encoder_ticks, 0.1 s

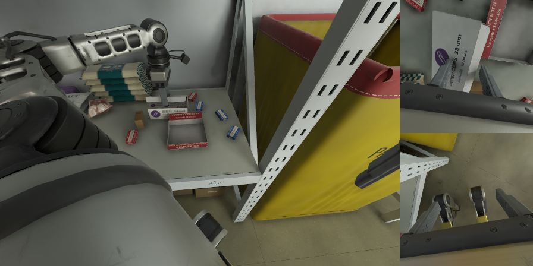R joints 110 33 -83 117 -67 98 -94, 330 -87 728, 0 0 -100, 0 -100 0, 110. L joints 103 93 -99 100 90 -93 -35, 342 508 606, 0 0 -100, -66 -75 0, 54. Torso joints 46. Base. Head 47 46. Camera 95 59 920, 48 51 -72, 73 -69 0
3295,2428,1105,3380,1285,3163,982,110,3218,3108,918,3182,3071,985,1650,54,46,0,0,2048,2579,2569

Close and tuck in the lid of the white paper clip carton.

3295,2428,1105,3380,1285,3163,982,110,3211,3105,914,3175,3071,995,1645,54,46,0,0,2048,2578,2569
